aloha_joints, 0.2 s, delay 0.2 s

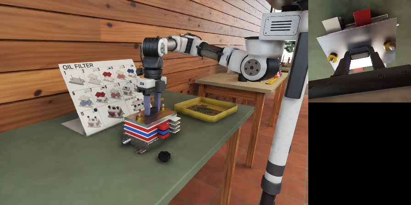R joints 16 102 -86 122 102 -87 107, 522 295 111, 0 0 -100, -2 -100 0, 44. Torso joints 591. Base. Camera 96 831 346, 59 -76 -29, -79 -62 2
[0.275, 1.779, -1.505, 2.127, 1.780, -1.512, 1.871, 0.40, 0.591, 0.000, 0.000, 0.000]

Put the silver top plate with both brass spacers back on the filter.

[0.272, 1.782, -1.506, 2.125, 1.781, -1.516, 1.873, 0.54, 0.591, 0.000, 0.000, 0.000]
